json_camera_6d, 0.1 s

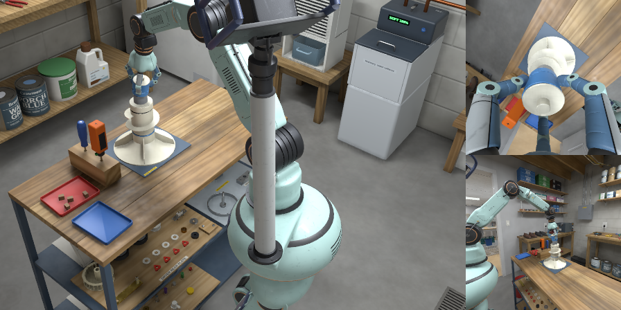R -316 -241 1848, -18 66 73, 81 51 -27, 51, tips 0 -34 146, 29 17 146, -28 16 146. Base. Camera 2045, 3 -78 -63
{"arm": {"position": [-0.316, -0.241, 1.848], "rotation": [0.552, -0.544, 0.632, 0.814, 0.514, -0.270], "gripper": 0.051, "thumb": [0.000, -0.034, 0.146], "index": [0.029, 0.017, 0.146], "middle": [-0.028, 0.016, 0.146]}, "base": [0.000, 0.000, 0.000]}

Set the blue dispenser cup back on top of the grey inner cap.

{"arm": {"position": [-0.318, -0.239, 1.851], "rotation": [0.553, -0.544, 0.632, 0.813, 0.518, -0.265], "gripper": 0.036, "thumb": [0.000, -0.020, 0.141], "index": [0.010, 0.006, 0.138], "middle": [-0.010, 0.005, 0.139]}, "base": [0.000, 0.000, 0.000]}
